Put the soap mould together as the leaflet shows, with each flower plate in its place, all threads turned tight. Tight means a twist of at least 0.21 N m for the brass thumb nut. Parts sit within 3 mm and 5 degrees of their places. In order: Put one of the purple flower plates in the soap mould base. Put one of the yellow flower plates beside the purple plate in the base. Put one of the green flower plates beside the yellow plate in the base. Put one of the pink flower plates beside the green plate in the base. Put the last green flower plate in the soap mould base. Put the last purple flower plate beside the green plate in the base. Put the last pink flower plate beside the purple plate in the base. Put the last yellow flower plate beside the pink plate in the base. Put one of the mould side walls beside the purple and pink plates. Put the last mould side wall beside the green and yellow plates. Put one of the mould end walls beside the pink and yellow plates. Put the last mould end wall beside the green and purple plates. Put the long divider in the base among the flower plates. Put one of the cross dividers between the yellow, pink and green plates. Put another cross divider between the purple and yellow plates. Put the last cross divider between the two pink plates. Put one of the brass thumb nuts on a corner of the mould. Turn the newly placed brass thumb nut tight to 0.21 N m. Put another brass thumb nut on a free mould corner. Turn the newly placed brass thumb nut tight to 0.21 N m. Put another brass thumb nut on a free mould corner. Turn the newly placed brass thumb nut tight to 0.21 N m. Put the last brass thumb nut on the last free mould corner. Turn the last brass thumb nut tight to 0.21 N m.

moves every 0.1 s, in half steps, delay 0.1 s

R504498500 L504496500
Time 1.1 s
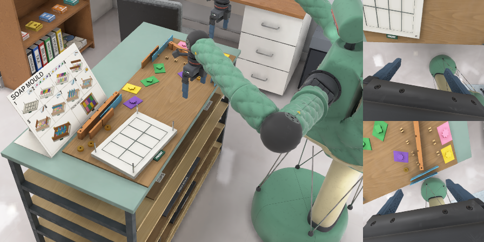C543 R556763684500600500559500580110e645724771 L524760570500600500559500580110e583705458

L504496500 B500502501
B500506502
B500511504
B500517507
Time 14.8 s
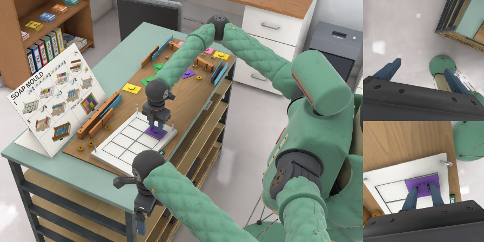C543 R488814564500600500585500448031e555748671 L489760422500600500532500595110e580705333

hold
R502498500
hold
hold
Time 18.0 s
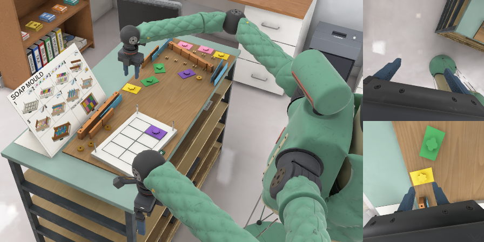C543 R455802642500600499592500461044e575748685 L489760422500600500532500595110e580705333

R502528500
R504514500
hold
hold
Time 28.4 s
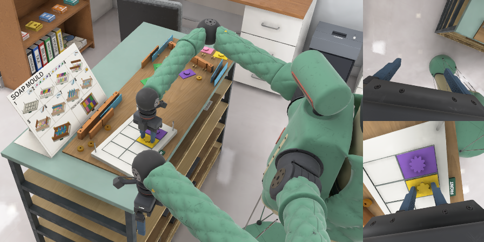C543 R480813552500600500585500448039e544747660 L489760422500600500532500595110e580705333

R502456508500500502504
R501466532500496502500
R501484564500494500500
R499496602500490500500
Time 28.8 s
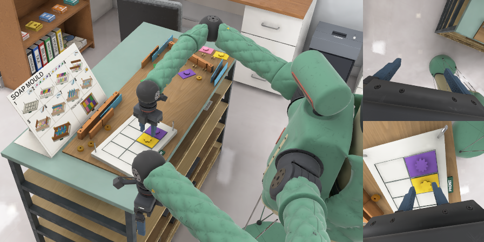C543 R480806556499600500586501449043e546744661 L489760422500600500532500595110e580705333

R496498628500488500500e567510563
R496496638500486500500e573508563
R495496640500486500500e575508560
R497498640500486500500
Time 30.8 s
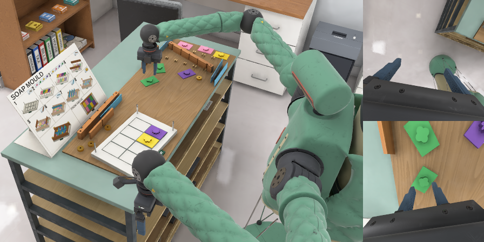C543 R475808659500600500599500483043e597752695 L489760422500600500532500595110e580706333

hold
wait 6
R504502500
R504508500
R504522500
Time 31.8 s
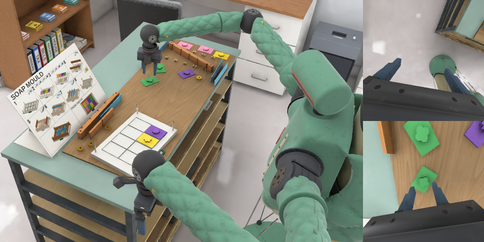C543 R475809659500600500599500483043e597752695 L489760422500600500532500595110e580706333

R502534500e486506495
R502540500e486508495
R502536500500498500500e490516498
R504528500e490516498
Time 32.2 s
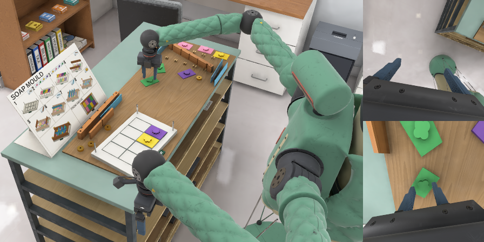C543 R475816658500600500599500483043e597753695 L489760422500600500532500595110e580706333

R504514502
hold
hold
hold
hold
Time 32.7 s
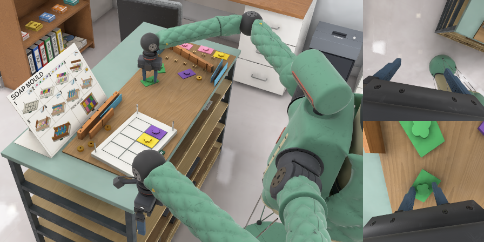C543 R476819659500600500599500484043e597755696 L489760422500600500532500595110e580705333

R502498500500500500460
R502498500500500500460
R502498500500500500460
R502498502500500500461
hold
R502498500
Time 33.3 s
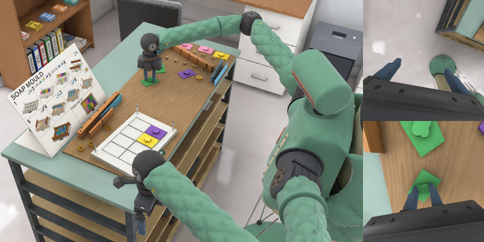C543 R476819659500600500599500484028e596755696 L489760422500600500532500595110e580705333

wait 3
R502490500
R502478500
R502450500
R502426494500502500500
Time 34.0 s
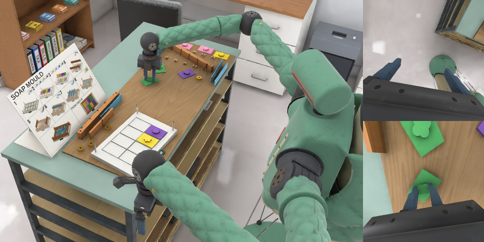C543 R475818658500600500599500484028e596754695 L489760422500600500532500595110e580705333

R501414470500510500500
R501418440500518500500
R498442406500526500500e457472480
R498468380500534500500e443476473
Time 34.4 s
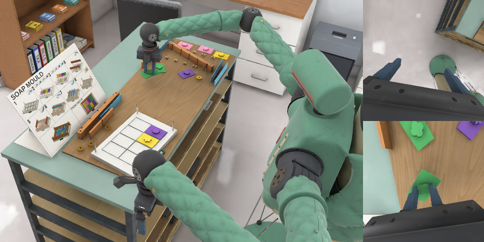C543 R475802652500600500597500477028e595749694 L490760422500600500532500595110e580705333

R498488364500538500500e435482469
R498496362500538500500
R498498362498538500500
R499498360498540500500
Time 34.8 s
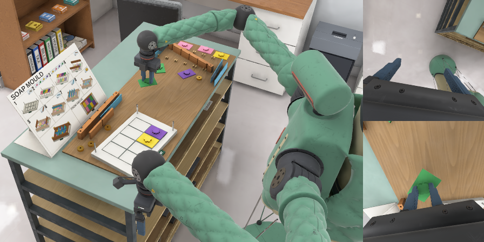C543 R474798626500600501588500453028e584745689 L489760422500600500532500595110e580706333

R499498360498540500500e418488450
R499498360500540500500e418482446
R498496362500540502500
R498498364500540502500
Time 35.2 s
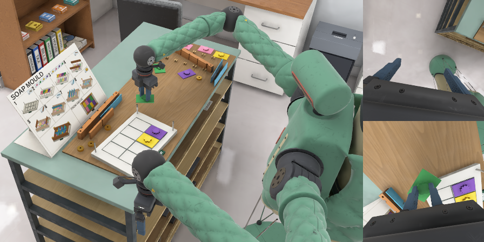C543 R474799597500600500572500430028e569741680 L489760422500600500532500595110e580705333

R498498362498540500500
R499498360498540500500e412490420
R498496364498538500500e416482414
R498498368500538500500
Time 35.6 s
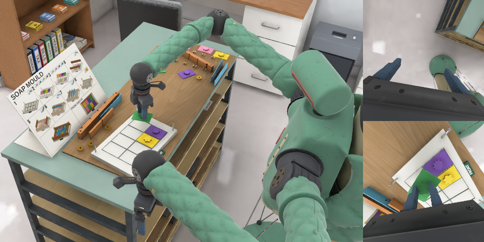C543 R473799568500600500549500413028e552739666 L489760422500600500532500595110e580705333

R500510378500534502500
R501526402500528502500
R501548442498518502500
R501560476498508500500
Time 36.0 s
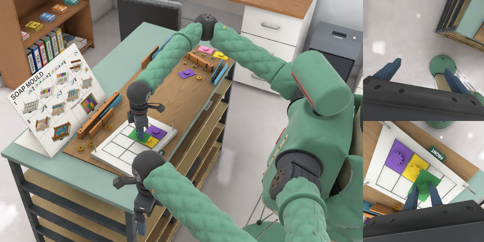C543 R472802542500600501527501404028e538737650 L489760421500600500532500595110e580705333

R502552496
R502532500
R502512500
hold
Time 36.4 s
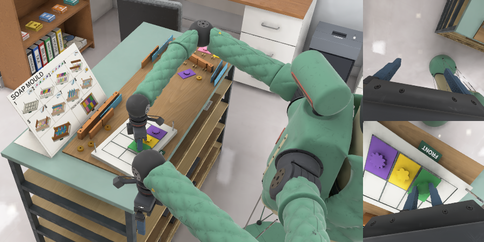C543 R472812539500600500523500403028e535742648 L489760422500600500532500595110e580705333

hold
hold
hold
hold
R504496502
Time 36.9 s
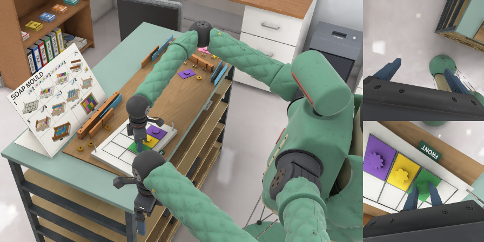C543 R472813539500600500523500403028e535743648 L489760422500600500532500595110e580705333

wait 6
R502498502
hold
R504500502
R504502502
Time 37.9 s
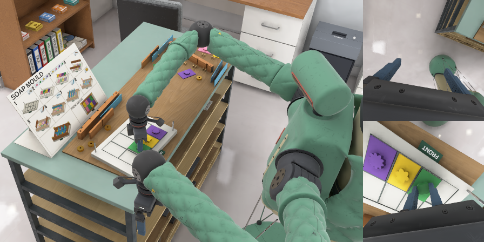C543 R472813539500600500523500403028e535743648 L489760422500600500532500595110e580705333

R502502502
R502502500
R502502500
R502504500
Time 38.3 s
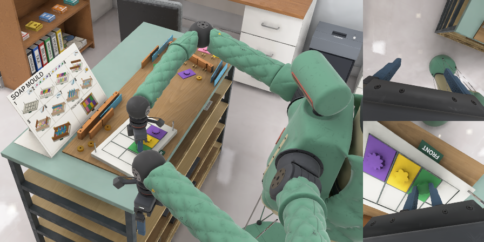C543 R472814539500600500523500403028e535743648 L489760422500600500532500595110e580705333

hold
hold
R504500502500500500510
hold
hold
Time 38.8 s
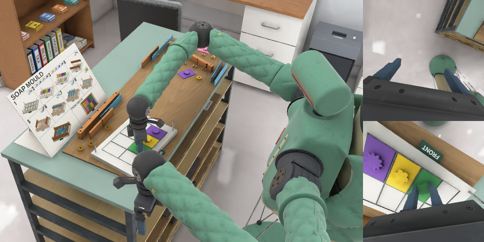C543 R472814539500600500523500403033e535744648 L489760422500600500532500595110e580705333

R502498500
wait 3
R502488502
R502476502
R502460502
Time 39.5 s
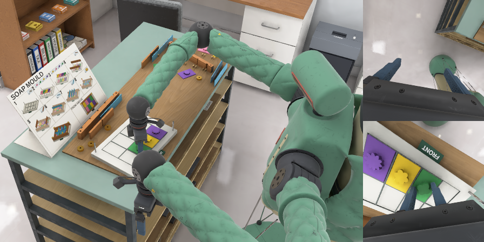C543 R472814539500600500523500403038e535744648 L489760422500600500532500595110e580705333

R506454508500500500508e502480498
R511466531500498500500e515484517
R515482561500496500500e530494537
R524496597500494500500
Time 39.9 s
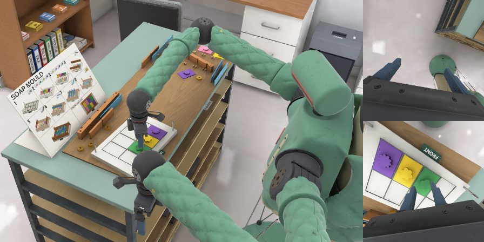C543 R473807541500600500524500403045e537739650 L489760422500600500532500595110e580705333

R530498624500492500500
R534498640500490500500
R534496640500490500500e588514584
R534496638500490500500e592508578
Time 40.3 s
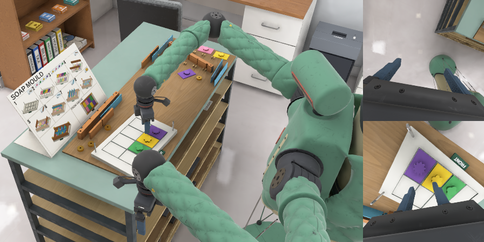C543 R478806564500600500529500404046e552741666 L490760422500600500532500595110e580705333

R534498638500490500500
R534498636500492500500
R534498640500492500500
R534498638502490500500e596512555
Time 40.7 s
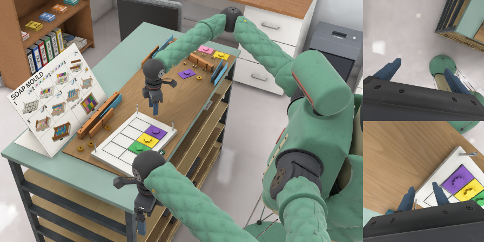C543 R484806593500600500536500407046e573743683 L490760422500600500532500595110e580706333

R534498638502490500500e592510546
R532496636500492500500e590510540
R534498638500492498500
R534498638500492500500
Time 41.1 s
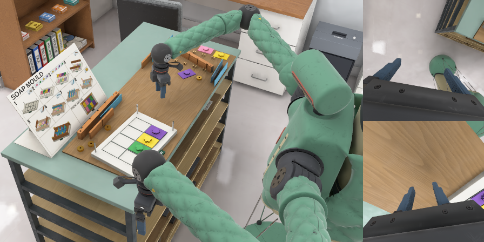C543 R491806621500600500542500409046e595745694 L489760422500600500532500595110e580706333

R532498636502490500500
R532498636502490500500e577510522
R532498638500490500500
R534496636500492500500
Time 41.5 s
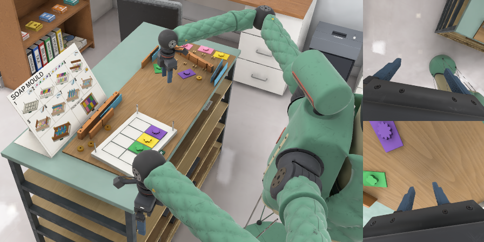C543 R497807650500600500548500412046e613749700 L490760422500600500532500595110e580706333

R534498638500492500500
R534498638502492500500e556510509
R534498638502490500500e548508506
R534496638502490500500e540504504
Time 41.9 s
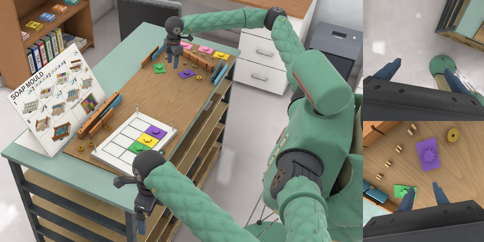C543 R504807678500600499553499415046e628752703 L490760422500600500532500595110e580706333

R532498636500492500500
R532498638500492500500
R532498634502490500500
R532496634502490500500
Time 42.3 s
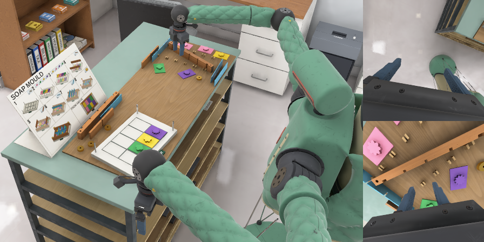C543 R510807707500600499559499419046e637753704 L490760422500600500532500595110e580706333

R532496630502492500500e500496500
R529496617502492500500
R524496595502494500500
R515496559502496500500
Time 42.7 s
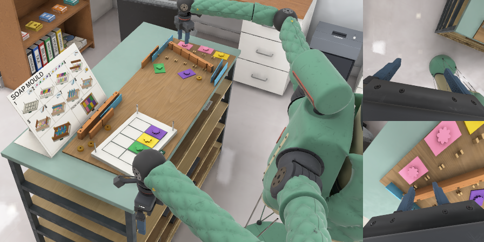C543 R517807734500600499564499423046e640753704 L490760422500600500532500595110e579706333

R507496526
R500502506
R500508500
R500508496
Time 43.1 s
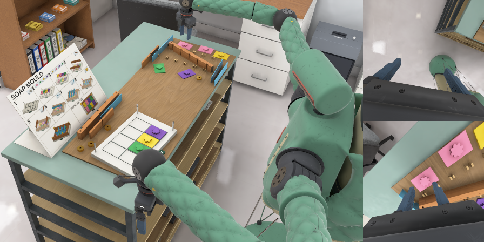C543 R519807742500600500565500424046e639754704 L490760422500600500532500595110e579706333

hold
hold
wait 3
R500494496
R500494494
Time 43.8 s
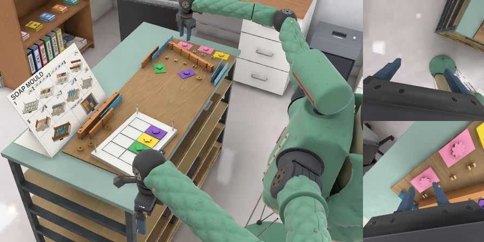C543 R518809742500600500565500424046e639754704 L490760422500600500532500595110e579706333

hold
hold
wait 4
R502500496
R504506494
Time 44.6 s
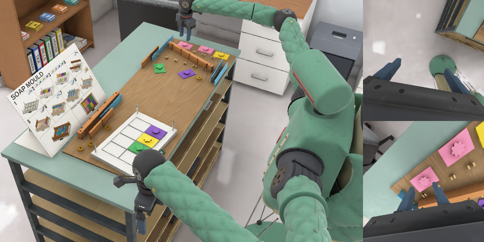C543 R518809742500600500565500424046e639754704 L490760422500600500532500595110e579706333

R506518496
R504532496
R502538498
R500538498
